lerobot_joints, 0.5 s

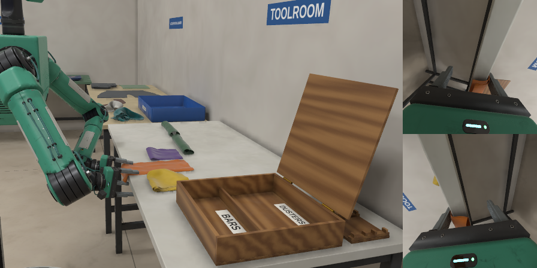R joints 31 37 -98 112 -56 -76 17, 455 -91 814, 97 18 -18, -18 -1 -98, 82. L joints 45 23 -116 108 -45 -93 22, 448 25 814, 97 -16 -18, 19 1 98, 82. Torso joints 703. Base. Camera 291 -1525 1378, 28 93 -24, 96 -28 4
{"right_j1.pos": 31.0, "right_j2.pos": 37.4, "right_j3.pos": -98.4, "right_j4.pos": 111.9, "right_j5.pos": -56.4, "right_j6.pos": -75.6, "right_j7.pos": 16.7, "right_grip.pos": 75, "left_j1.pos": 45.0, "left_j2.pos": 23.1, "left_j3.pos": -116.1, "left_j4.pos": 108.1, "left_j5.pos": -45.0, "left_j6.pos": -93.1, "left_j7.pos": 22.4, "left_grip.pos": 74, "t1.pos": 702.7, "forward.pos": 0.0, "left.pos": 0.0, "turn_left.pos": 0.0}

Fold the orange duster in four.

{"right_j1.pos": 29.4, "right_j2.pos": 37.8, "right_j3.pos": -99.0, "right_j4.pos": 113.3, "right_j5.pos": -57.2, "right_j6.pos": -76.9, "right_j7.pos": 15.8, "right_grip.pos": 74, "left_j1.pos": 44.1, "left_j2.pos": 23.0, "left_j3.pos": -117.4, "left_j4.pos": 109.5, "left_j5.pos": -45.3, "left_j6.pos": -94.9, "left_j7.pos": 22.0, "left_grip.pos": 73, "t1.pos": 702.7, "forward.pos": -0.1, "left.pos": 0.0, "turn_left.pos": 0.0}
